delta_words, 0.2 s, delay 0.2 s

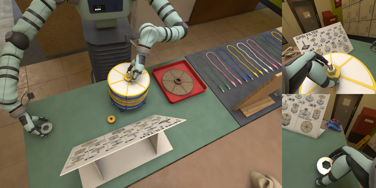R -386 759 269, 48 87 13, 26 0 -96, 46, tips 13 -1 105, 13 80 105, 5 36 63. L -3 588 466, -48 87 -12, -24 0 97, 27, tips 13 -13 104, 13 -66 105, 6 -38 53. Base. Camera 772, 7 84 53, 100 -9 0

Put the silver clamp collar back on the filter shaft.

R away 1 ccw 1 close 15t500511500i500489500m500500499 L down 1 tipaway 0 close 2t500501500i500499500m500501500 B500500500
